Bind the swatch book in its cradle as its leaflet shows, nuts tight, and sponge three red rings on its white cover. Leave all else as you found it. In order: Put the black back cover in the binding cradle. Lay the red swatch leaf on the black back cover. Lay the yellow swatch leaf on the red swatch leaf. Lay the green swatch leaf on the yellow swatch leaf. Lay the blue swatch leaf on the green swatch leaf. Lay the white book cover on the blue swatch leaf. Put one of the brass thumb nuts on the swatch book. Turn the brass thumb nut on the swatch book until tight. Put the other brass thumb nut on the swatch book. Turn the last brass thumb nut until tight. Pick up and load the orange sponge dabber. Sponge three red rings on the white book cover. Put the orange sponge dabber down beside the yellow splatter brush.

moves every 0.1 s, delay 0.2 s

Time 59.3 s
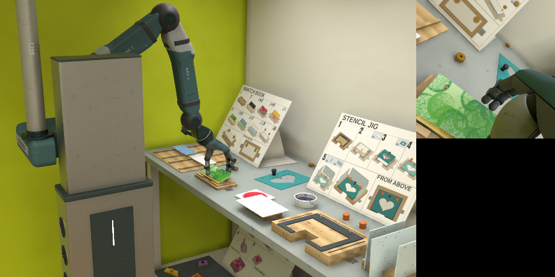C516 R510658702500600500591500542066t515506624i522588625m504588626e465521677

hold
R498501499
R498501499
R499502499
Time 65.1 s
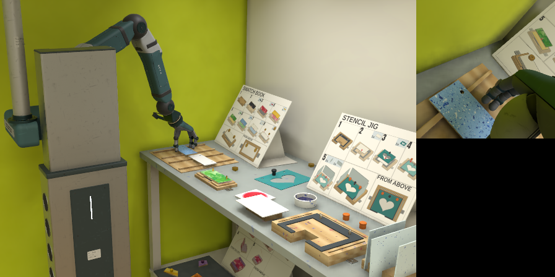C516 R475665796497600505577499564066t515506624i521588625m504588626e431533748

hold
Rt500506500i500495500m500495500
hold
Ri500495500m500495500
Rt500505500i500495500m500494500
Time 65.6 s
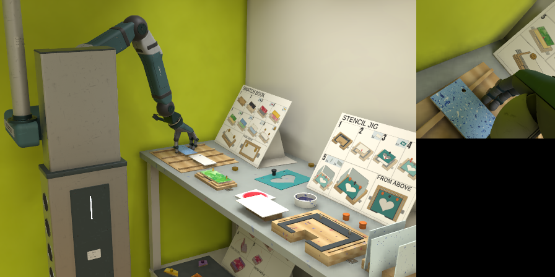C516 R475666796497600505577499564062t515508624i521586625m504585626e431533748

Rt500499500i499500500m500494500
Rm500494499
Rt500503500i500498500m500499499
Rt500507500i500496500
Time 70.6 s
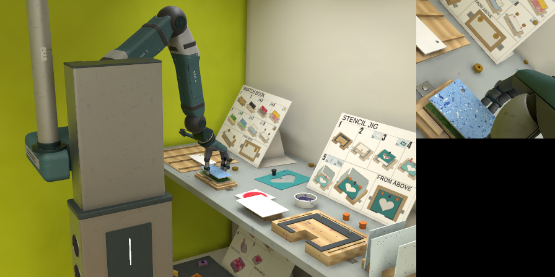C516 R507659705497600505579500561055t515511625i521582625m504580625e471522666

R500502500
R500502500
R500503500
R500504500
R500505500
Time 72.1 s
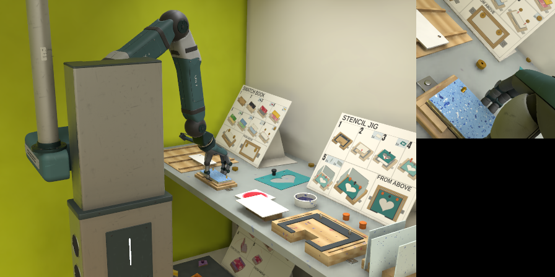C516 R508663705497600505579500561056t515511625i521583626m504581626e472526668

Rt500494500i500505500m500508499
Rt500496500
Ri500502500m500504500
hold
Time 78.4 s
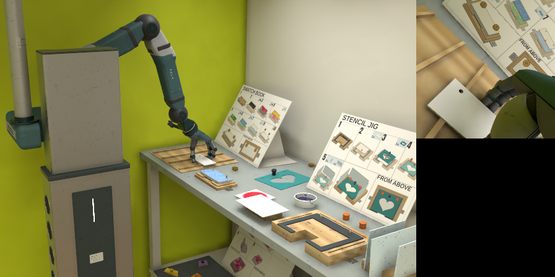C516 R494666761501600500586499550056t515510625i521582626m504581626e444531728

Rt500501500i500499500m500499500
Rt500505500i500499500m500499500
Rt501507500m500498500
R500499500i500498500
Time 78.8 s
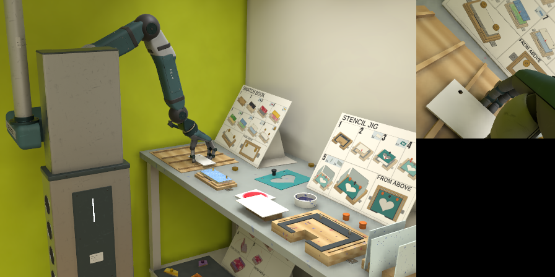C516 R494666761501600500586499550056t515510625i521580626m504580626e444531728

R500492500m500497499
R499484500t500504499
R494481496
R488481492
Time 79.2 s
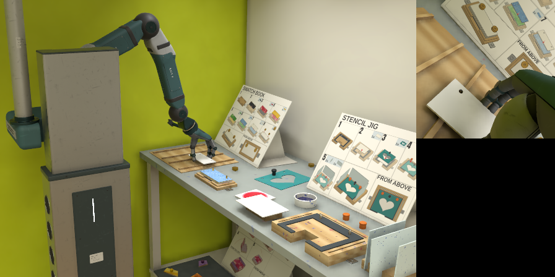C516 R494663761501600500586499550054t515511625i521581626m504580625e443528727

R480484486
R473488482500501500500
R475492483
R482495488
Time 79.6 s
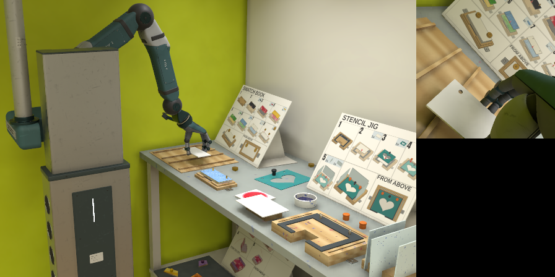C516 R486656756501600501587499550055t515510624i521581626m504580625e438520724

R491498494
R497499498
hold
hold
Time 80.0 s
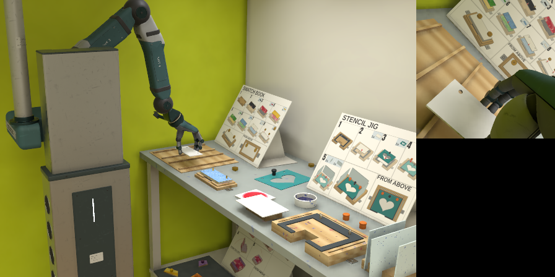C516 R481654752501600501587499550055t515510624i521581626m504580625e436517723

hold
B493500500
B481500500
B468500500
Rt499505501 B457500500
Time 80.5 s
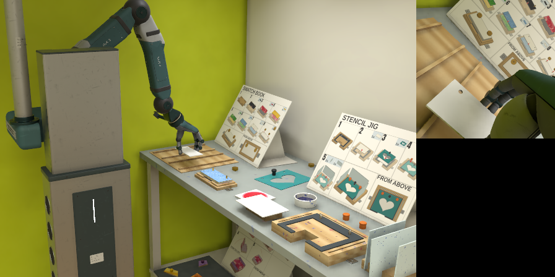C516 R482654750501600500587499550055t515510624i521581626m504580625e438517720

B449500499
B442500499
B438500499
B438500500
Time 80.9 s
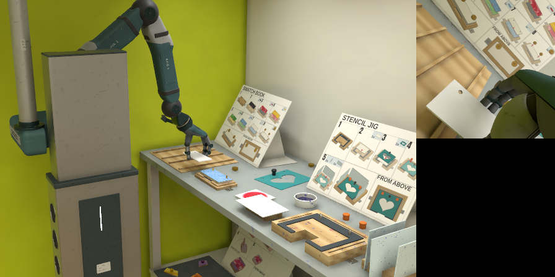C516 R493654730501600500587499550055t515510625i521581626m504580625e449517701

B441500500
B447500500
B455500500
B465500500
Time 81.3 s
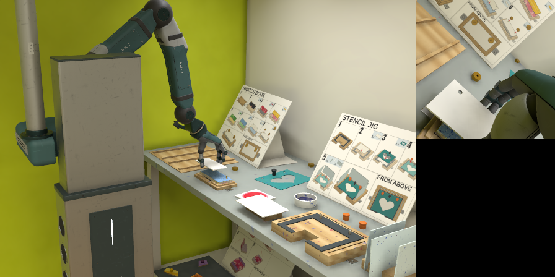C516 R506654708501600501587499550054t515510625i521581626m504580625e461517678

B478500499
hold
hold
hold
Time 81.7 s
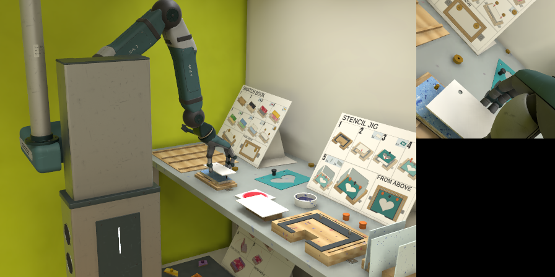C516 R511654698501600501587499549054t515510625i521581626m504580625e467517669

hold
hold
hold
hold
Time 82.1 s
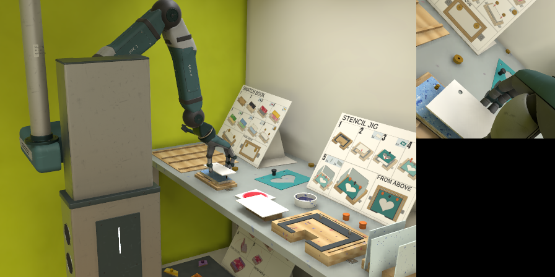C516 R511654699501600500587499549054t515510625i521581626m504580625e466517669

R497503506501500501500
R495505512501499501500
R493507516501499501500
R493508516502499501500
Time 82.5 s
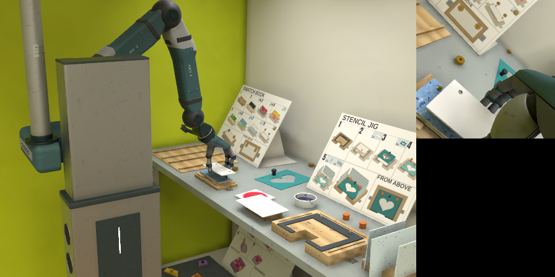C516 R510656701500600501587500550054t515510625i521581626m504580625e466518671

R495508510
R498507504
R499504502500500501500
hold
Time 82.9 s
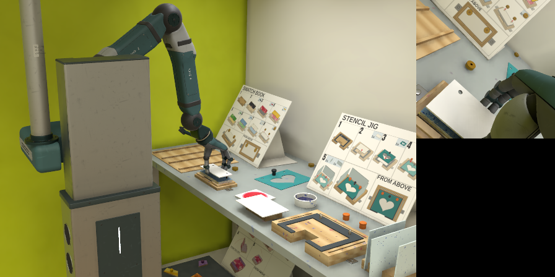C516 R508659706499600503586500551054t515510625i521581626m504580625e467521674

R500500500
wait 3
R500501500
R500502500
R500503500
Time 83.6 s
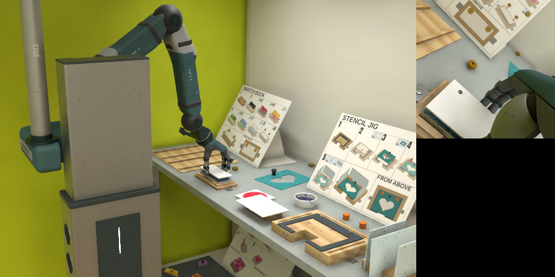C516 R508659706498600503586500551054t515510625i521581626m504580625e467522675

R500504500500500499500
R500506500
R500507500500500500500
hold
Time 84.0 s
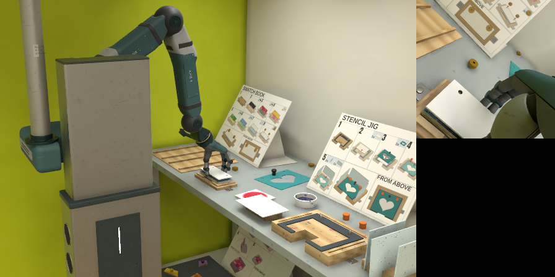C516 R508661706499600503586500551054t515510625i521581626m504580625e468523675

R500501500
hold
hold
Rt500503500i500499500m500499500
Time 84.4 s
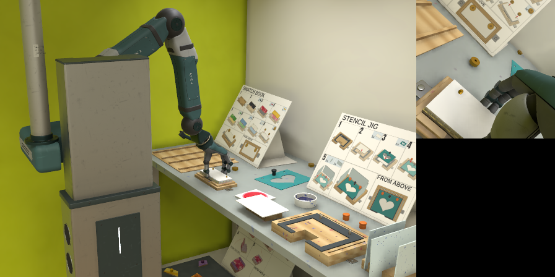C516 R508663706498600503586500551054t515510625i521580626m504580625e469524676

Rt500501500i500501500m500500501
Rt500498500i500502500m500502500
Rt500495500i500504500m500504500
Ri500505500m500505499
Ri500506500m500506500
Rt500499500i500504500
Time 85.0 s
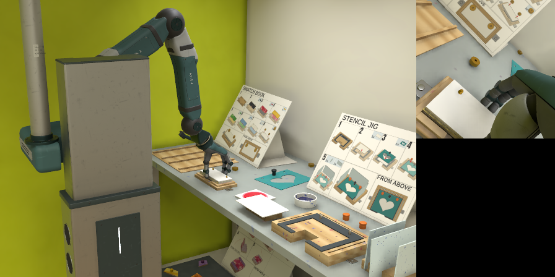C516 R508663706498600503586500551062t515507625i521584626m504584625e469524676

hold
hold
hold
R500488500
R500475500
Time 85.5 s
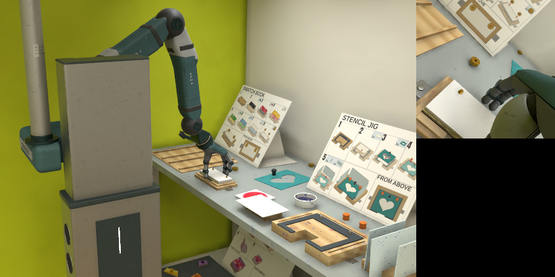C516 R508663706498600503586500551067t514506625i521588626m504588625e469524676

R499466499
R500461500
R500465500
R500475500
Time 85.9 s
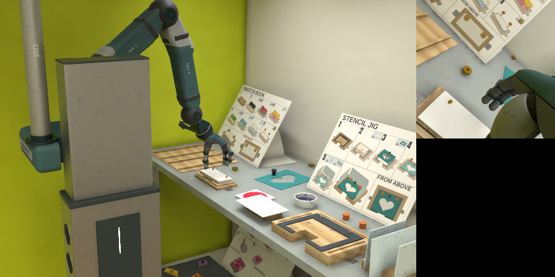C516 R508649706499600503586500551067t514506625i521588626m504588625e461513671

R500486500
hold
hold
hold
